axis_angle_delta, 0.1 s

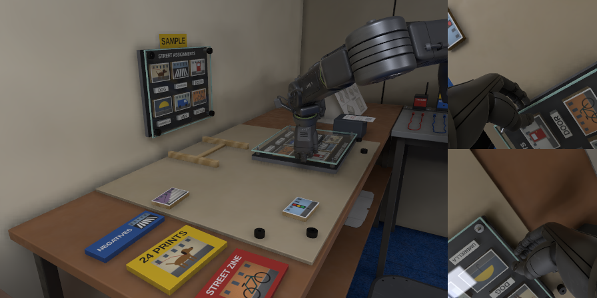R 522 -154 75, -18 77 -61, 9 -61 -79, 10, tips 13 28 104, 20 50 104, 5 53 105, -9 35 50, -19 35 45. L 428 207 74, 13 -78 -61, 15 -59 79, 15, tips 13 -26 104, 20 -52 105, 6 -54 106, -8 -34 55, -18 -33 50. Base. Camera 133 1096 394, 51 -79 -32, -84 -54 -2

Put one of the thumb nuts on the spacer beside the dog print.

right position: 0.1 0.0 0.0; rotation: 0.29 0.81 0.52 0.1; gripper: 1.3; thumb: 0.0 -0.1 0.0; index: 0.0 0.2 0.0; middle: 0.0 -0.1 0.0; ring: 0.0 -0.1 0.3; little: 0.1 -0.2 0.4
left position: 0.1 0.0 0.0; rotation: -0.67 0.48 -0.57 0.1; gripper: 1.4; thumb: 0.0 0.0 0.0; index: 0.0 0.0 0.0; middle: 0.0 0.1 0.0; ring: 0.0 0.0 0.0; little: 0.0 0.0 0.0
base: 0.0 0.0 0.0
